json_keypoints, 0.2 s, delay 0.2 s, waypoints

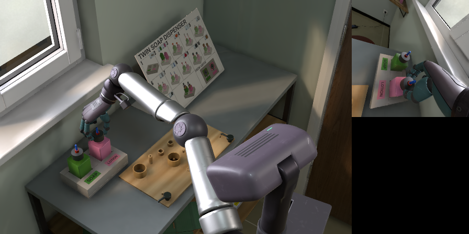R 663 -287 143, 0 0 -100, 63 78 0, 34, tips 15 21 124, 24 70 125, 6 69 125, -10 40 65, -21 40 59. Base. Camera -155 716 1354, 34 -66 -67, -89 -45 -1
{"arm": {"points": [662.6, -286.3, 262.9, 645.6, -307.4, 143.0, 679.5, -265.9, 142.8], "thumb": [14.5, 20.9, 124.1], "index": [23.5, 69.9, 125.3], "middle": [6.3, 69.2, 125.0], "ring": [-9.8, 40.3, 64.9], "little": [-21.1, 39.5, 58.8]}, "base": [0.0, 0.0, 0.000]}

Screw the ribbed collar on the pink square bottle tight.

{"arm": {"points": [661.7, -286.9, 257.3, 644.1, -295.7, 137.4, 678.7, -278.3, 137.2], "thumb": [16.7, 37.8, 120.5], "index": [22.5, 62.2, 123.2], "middle": [6.3, 61.9, 122.3], "ring": [-9.8, 40.3, 60.8], "little": [-20.2, 40.6, 54.8]}, "base": [-0.8, -0.6, 0.000]}
